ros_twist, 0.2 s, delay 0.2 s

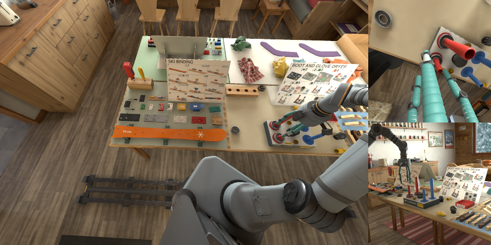R 539 -89 181, 1 0 -100, 98 18 1, 74. Base. Camera -11 205 826, 35 25 -90, 58 -81 0

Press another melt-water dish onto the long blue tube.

twist: {linear: {x: -0.061, y: 0.186, z: -0.108}, angular: {x: 0.00, y: 0.00, z: 0.00}}
gripper: {position: 0.074}
cmd_vel: {linear: {x: 0.000, y: 0.000}, angular: {z: 0.00}}
